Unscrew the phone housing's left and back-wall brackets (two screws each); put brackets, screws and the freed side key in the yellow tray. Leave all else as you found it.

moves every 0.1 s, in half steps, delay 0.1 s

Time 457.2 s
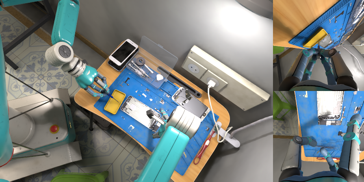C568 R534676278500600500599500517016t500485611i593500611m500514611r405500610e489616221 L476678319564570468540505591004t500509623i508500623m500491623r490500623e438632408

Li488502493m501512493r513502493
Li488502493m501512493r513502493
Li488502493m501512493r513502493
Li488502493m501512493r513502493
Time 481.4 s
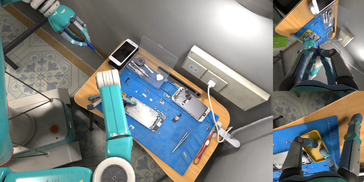C568 R482693314500600500510500600009t500490610i593500611m500512609r407500612e491626243 L462639350564570468540505591004t500508623i509500623m500491623r490500624e421644424

R511458498500516500500t500494501m500505502 Li488502493m501512493r513502493
R519472494500526500500 Li488502493m501512493r513502493
R523488493500532500500 Li488502494m501512494r513502493
R526496493500536500500 Li488502494m501512494r513502493
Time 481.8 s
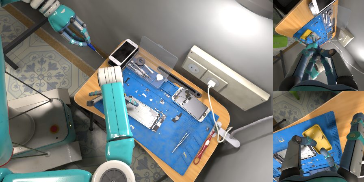C568 R485686313500600500523500597018t500484611i596500609m500516611r408500612e491622242 L461639350564570468541505591004t500508623i509500623m500491623r490500624e421644424

R526502493500538500500e500496494 Li488502493m501512493r513502493
R526502493499536499500 Li488502493m501512493r513502493
R526502493499536499500 Li488502493m501512493r513502493
R526502490500536500500 Li488502493m501512493r513502493
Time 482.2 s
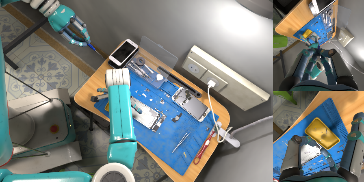C568 R491687312500600500548500588019t500484611i596500608m500516611r408500612e491622240 L461639350564570468541505591004t500508623i509500623m500491623r490500624e421644424

R525502491500536500500 Li488502493m501512493r513502493
R524502494500536500500 Li488502493m501512493r513502493
R524502494500536500500 Li488502493m501512493r513502493
R526502493500536500500 Li488502493m501512493r513502493
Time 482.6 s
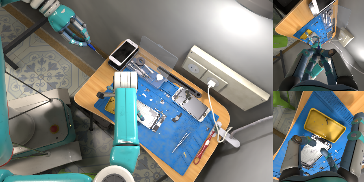C568 R497688310499600500570501571019t500484611i596500608m500516611r408500612e491623239 L461639350564570468540505591004t500508623i509500623m500491623r490500624e421644424

R525502491500534500500 Li488502493m501512493r513502493
R525502491500534500500 Li488502493m501512493r513502493
R526500493500536497500 Li488502493m501512493r513502493
R524500494500536497500 Li488502493m501512493r513502493
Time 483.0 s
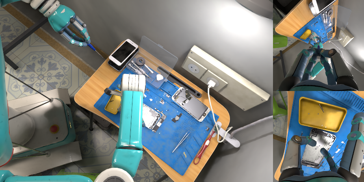C568 R502689309499600500586501550019t500484611i596500608m500516611r408500612e491624238 L461639350564570468540505591004t500508623i509500623m500491623r490500624e421644424

R520500493500530500500 Li488502493m501512493r513502493
R516502494500524500500e501496499 Li488502493m501512493r513502493
R510500496500516500500 Li488502493m501512493r513502493
R506498497500510500500 Li488502493m501512493r513502493
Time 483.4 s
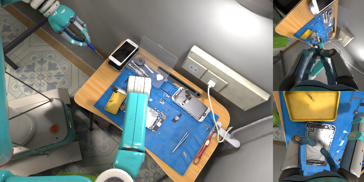C568 R506690307500600500595500531019t500484611i596500608m500516611r408500612e491624237 L461639350564570468540505591004t500508623i509500623m500491623r490500624e421644424

Li488502493m501512493r513502493
R500496500 Li488502493m501512493r513502493
Li488502493m501512493r513502493
Li488502493m501512493r513502493
Li488502493m501512493r513502493
Li488502493m501512493r513502493
R499500499 Li488502493m501512493r513502493
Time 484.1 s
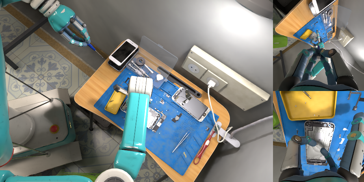C568 R507690307500600500596500529019t500484611i596500608m500516611r408500612e491624237 L461639350564570468541505591004t500508623i509500623m500491623r490500624e421645424

R499508499 Li488502493m501512493r513502493
R500516497 Li488502493m501512493r513502493
R501518499 Li488502493m501512493r513502493
R500514500 Li488502493m501512493r513502493
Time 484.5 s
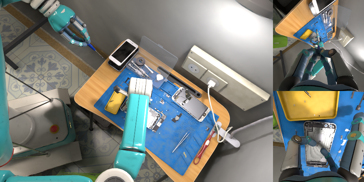C568 R507692307500600500596500529019t500484611i596500608m500516611r408500612e491625237 L461639350564570468541505591004t500508623i509500623m500491623r490500624e421645424

R499510499 Li488502494m501512493r513502493
R499508499 Li488502494m501512493r513502493
R500504500 Li488502493m501512493r513502493
R499502501 Li488502493m501512493r513502493
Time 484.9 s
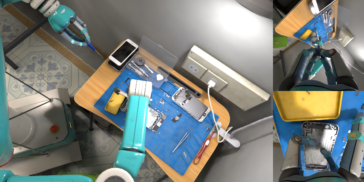C568 R507695307500600500596500529019t500484611i596500608m500516611r408500612e491627238 L461639350564570468541505591004t500508623i509500623m500491623r490500624e421645424

Li488502493m501512493r513502493
Rr497500497 Li488502493m501512493r513502493
Rr496500497 Li488502493m501512493r513502493
Li488502493m501512493r513502493
